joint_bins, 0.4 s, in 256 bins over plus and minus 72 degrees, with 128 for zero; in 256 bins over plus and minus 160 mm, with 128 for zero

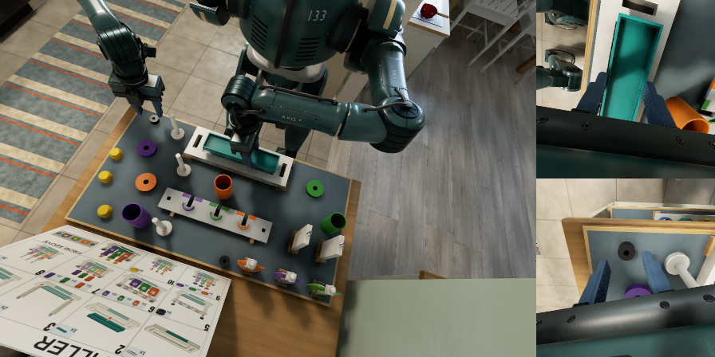R joints 112 75 -114 127 -87 85 -143, 347 -303 819, 0 0 -100, -25 97 0, 44. L joints 98 10 -97 100 97 -95 -1, 381 10 832, 0 20 -98, 100 0 0, 49. Torso joints 251. Base. Camera 702 63 1416, -41 2 -91, -28 95 14

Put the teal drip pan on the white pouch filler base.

128 128 128 128 128 128 128 101 127 126 127 127 127 129 128 91 128 128 128 128
